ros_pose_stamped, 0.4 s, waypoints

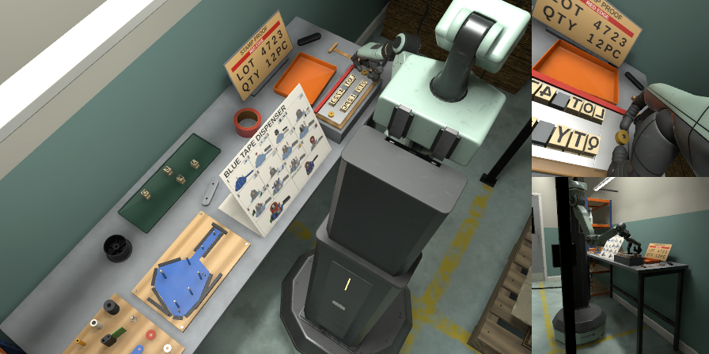R 562 348 936, 0 0 -100, 30 95 0, 16, tips 19 30 128, 24 77 130, 8 53 77, -13 50 69. Base. Camera -636 -61 2296, 40 30 -87, 57 -82 -2
pose: {position: {x: 0.5617, y: 0.3476, z: 0.9360}, orientation: {x: -0.151, y: -0.989, z: -0.002, w: 0.000}}
gripper: {position: 0.0157}
thumb: {thumb_x: 0.0186, thumb_y: 0.0303, thumb_z: 0.1282}
index: {index_x: 0.0242, index_y: 0.0769, index_z: 0.1296}
middle: {middle_x: 0.0081, middle_y: 0.0533, middle_z: 0.0765}
ring: {ring_x: -0.0134, ring_y: 0.0504, ring_z: 0.0689}
base: {forward: 0.0000, left: 0.0000, turn_left: 0.000}

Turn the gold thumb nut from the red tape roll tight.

pose: {position: {x: 0.5617, y: 0.3492, z: 0.9349}, orientation: {x: -0.007, y: -1.000, z: -0.002, w: 0.000}}
gripper: {position: 0.0032}
thumb: {thumb_x: 0.0225, thumb_y: 0.0392, thumb_z: 0.1263}
index: {index_x: 0.0246, index_y: 0.0702, index_z: 0.1275}
middle: {middle_x: 0.0082, middle_y: 0.0520, middle_z: 0.0839}
ring: {ring_x: -0.0133, ring_y: 0.0490, ring_z: 0.0742}
